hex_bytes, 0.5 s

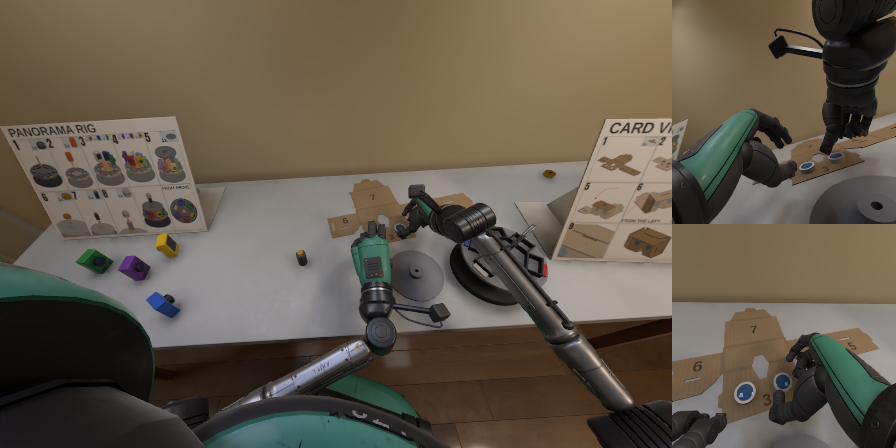R 158 476 384, -47 87 17, 37 2 93, 31, tips 16 16 108, 15 80 114, 6 43 74, -10 40 66, -22 40 60. L 89 442 308, 18 57 80, 20 78 -59, 26, tips 15 -26 124, 24 -67 125, 6 -68 125, -10 -40 66, -22 -40 59. Base. Camera 507, -3 78 63, 100 4 0

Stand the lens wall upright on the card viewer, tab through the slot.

800800800800800800B7280A7F28008087CE7A380080580A7F87FF8118037FB800800800800800800800B97800800800800800800800800800800800800800800800800800800
